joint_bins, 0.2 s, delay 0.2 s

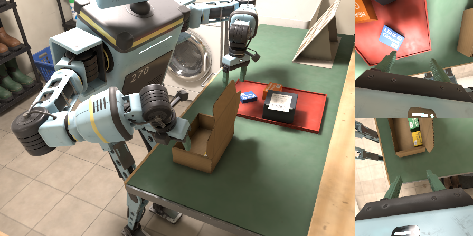R joints 107 62 -71 107 112 -90 -57, 452 -262 1036, -10 41 -91, 97 22 0, 65. L joints 104 70 -83 139 88 -88 55, 331 262 943, -2 -7 -100, -24 -97 7, 87. Torso joints 433. Base. Camera 942 -813 1662, -53 61 -59, 78 63 -5

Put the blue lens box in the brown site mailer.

128 128 128 128 128 128 128 150 123 146 128 125 123 147 86 202 128 128 128 128
